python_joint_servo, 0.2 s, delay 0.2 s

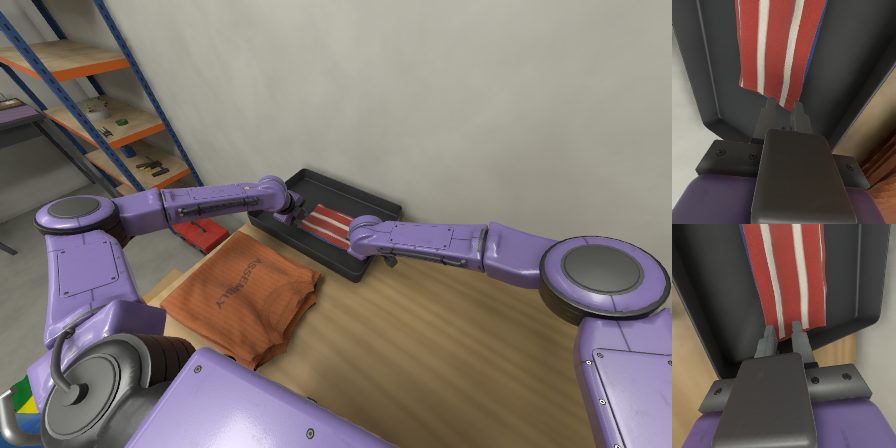R joints 104 -3 60 83 -90 -59 31, 546 120 876, 49 17 -85, 87 -16 47, 24. L joints 103 70 61 104 -90 -55 -45, 576 341 879, 47 -8 -88, -86 16 -48, 24. Torso joints 731. Base. Head 22 48. Camera 123 30 1445, 62 25 -74, 38 -93 0
right.servo_j([1.813, -0.056, 1.046, 1.454, -1.574, -1.025, 0.535])
right.gripper.move(0.024)
left.servo_j([1.799, 1.217, 1.069, 1.820, -1.567, -0.965, -0.781])
left.gripper.move(0.024)
torso.move(0.731)
base.move(0.000, 0.000, 0.000)
head.move(0.385, 0.838)

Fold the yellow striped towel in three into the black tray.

right.servo_j([1.876, -0.047, 1.067, 1.512, -1.530, -1.056, 0.563])
right.gripper.move(0.026)
left.servo_j([1.858, 1.268, 1.077, 1.874, -1.509, -1.047, -0.781])
left.gripper.move(0.026)
head.move(0.383, 0.837)
